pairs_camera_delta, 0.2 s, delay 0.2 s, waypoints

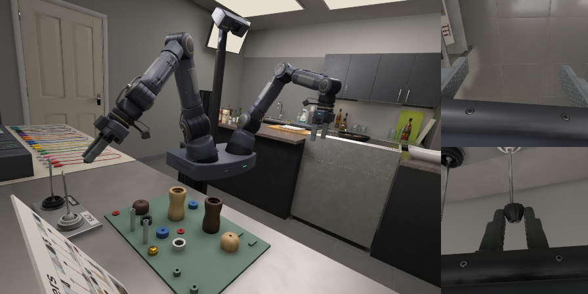R -368 26 608, -56 79 -23, 65 26 -71, 22. L 443 -44 984, -11 96 25, 70 -10 70, 110. Base. Camera 1291, 11 -96 -25

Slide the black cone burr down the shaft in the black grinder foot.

R: position x=-99 y=-18 z=+26 rotation rx=-0.5 ry=+2.7 rz=+0.9 grip=-8 | L: position x=+0 y=+0 z=+0 rotation rx=-0.1 ry=+0.0 rz=+0.0 | base forward=+0 left=+0 turn_left=+0.1
